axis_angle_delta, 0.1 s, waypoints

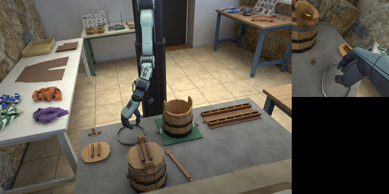R 674 -105 122, -8 11 -99, 51 -85 -14, 22, tips 19 36 149, 27 77 150, 5 77 150, -16 77 146. Base. Camera 1584 55 935, -83 -7 -56, -3 100 -8

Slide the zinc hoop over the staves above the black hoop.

position: -0.8 -8.9 -5.2; rotation: -0.23 -0.30 -0.93 13.7; gripper: 2.2; thumb: 0.0 0.0 0.0; index: 0.0 0.0 0.0; middle: 0.0 -0.1 0.0
base: -0.1 0.0 -0.1
